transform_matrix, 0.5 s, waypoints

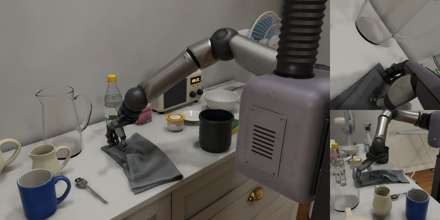R 583 34 22, -4 -1 -100, 100 7 -4, 44, tips 13 11 104, 18 68 105, 4 68 105, -10 68 103. Camera -201 529 516, 69 -62 -38, -67 -74 0
matrix: -0.072 0.997 -0.042 0.583 0.997 0.072 -0.005 0.034 -0.002 -0.042 -0.999 0.022; gripper: 0.044; thumb: 0.013 0.011 0.104; index: 0.018 0.068 0.105; middle: 0.004 0.068 0.105; ring: -0.010 0.068 0.103

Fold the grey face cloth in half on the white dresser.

matrix: -0.069 0.997 -0.042 0.582 0.998 0.069 -0.005 0.035 -0.002 -0.042 -0.999 0.020; gripper: 0.034; thumb: 0.013 0.016 0.104; index: 0.018 0.063 0.105; middle: 0.003 0.064 0.105; ring: -0.010 0.063 0.103
